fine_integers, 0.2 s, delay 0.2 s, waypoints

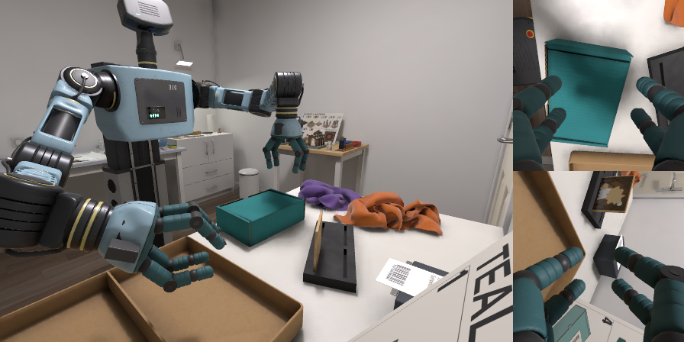R 628 -344 133, 55 72 -42, 26 34 91, 28, tips 19 -22 131, 19 22 131, -19 22 131, -19 -22 131. L 552 62 166, 0 0 -100, 99 -10 0, 70, tips 18 44 131, 19 -43 131, -19 -42 131, -19 43 131. Base. Camera 859 -570 331, -52 81 -25, 84 54 -1
62808,-34369,13275,7729,22645,14378,2819,1873,-2220,13087,1857,2218,13087,-1857,2166,13063,-1857,-2195,13076,55158,6191,16575,-23310,-21022,-14,7003,1813,4357,13096,1857,-4267,13137,-1857,-4239,13108,-1857,4267,13137,0,0,0

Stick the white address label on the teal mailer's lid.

62916,-34537,13075,7728,22715,14215,2769,1873,-2220,13084,1857,2220,13043,-1857,2169,13058,-1857,-2198,13071,55266,6023,16575,-23306,-21031,-6,7095,1796,4431,13091,1857,-4304,13136,-1857,-4275,13108,-1857,4305,13136,8102,-4813,1799
